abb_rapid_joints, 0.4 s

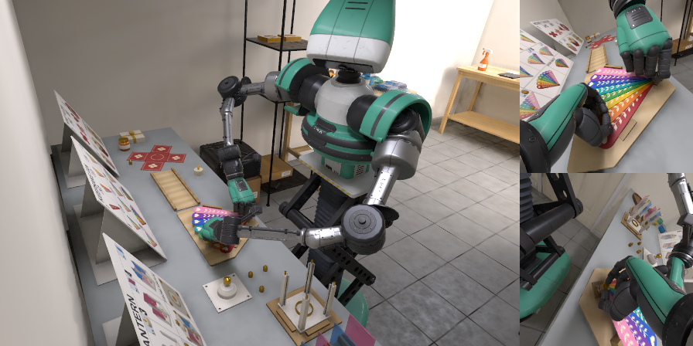R joints 67 63 -98 123 81 -39 -36, 305 -99 25, 0 -2 -100, 1 100 -2, 4, tips 17 33 106, 18 59 107, 7 45 63, -10 42 56, -22 42 51. L joints 56 30 -77 80 106 -50 -46, 421 -34 11, -27 -22 -94, -19 97 -17, 0, tips 17 -38 106, 19 -56 108, 6 -43 74, -10 -40 66, -21 -39 60. Torso joints 281. Base. Camera 800 743 747, -47 -73 -49, -86 51 6
T_ROB_R: MoveAbsJ [67.0,63.3,-97.7,123.5,81.4,-38.8,-35.8], vmax, fine, tool0;
T_ROB_R: g_MoveTo 3.5;
T_ROB_R: Set_thumb [17.0,33.2,106.2];
T_ROB_R: Set_index [18.3,58.8,107.5];
T_ROB_R: Set_middle [6.8,44.7,62.9];
T_ROB_R: Set_ring [-10.1,42.2,55.9];
T_ROB_R: Set_little [-22.0,42.1,50.8];
T_ROB_L: MoveAbsJ [56.3,29.6,-77.3,80.3,105.6,-49.6,-46.4], vmax, fine, tool0;
T_ROB_L: g_MoveTo 0.0;
T_ROB_L: Set_thumb [17.3,-37.8,105.9];
T_ROB_L: Set_index [18.6,-55.7,107.7];
T_ROB_L: Set_middle [5.8,-43.4,74.2];
T_ROB_L: Set_ring [-9.8,-40.5,66.3];
T_ROB_L: Set_little [-21.3,-38.8,59.8];
Set_torso [280.8];
Set_base [0.0,0.0,0.0];

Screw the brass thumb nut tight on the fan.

T_ROB_R: MoveAbsJ [47.9,67.2,-87.8,136.1,21.8,-45.6,43.3], vmax, fine, tool0;
T_ROB_R: g_MoveTo 0.0;
T_ROB_R: Set_thumb [18.4,44.4,100.8];
T_ROB_R: Set_index [20.4,47.3,101.8];
T_ROB_R: Set_middle [6.8,44.8,62.9];
T_ROB_R: Set_ring [-10.5,41.7,56.6];
T_ROB_R: Set_little [-21.6,42.1,50.6];
T_ROB_L: MoveAbsJ [56.0,29.4,-77.3,80.0,105.7,-49.5,-46.9], vmax, fine, tool0;
T_ROB_L: g_MoveTo 0.6;
T_ROB_L: Set_thumb [16.7,-34.1,107.6];
T_ROB_L: Set_index [18.4,-56.0,107.9];
T_ROB_L: Set_middle [5.7,-43.5,73.4];
T_ROB_L: Set_ring [-9.8,-40.5,66.4];
T_ROB_L: Set_little [-20.5,-38.8,59.0];
Set_base [0.1,0.0,0.0];
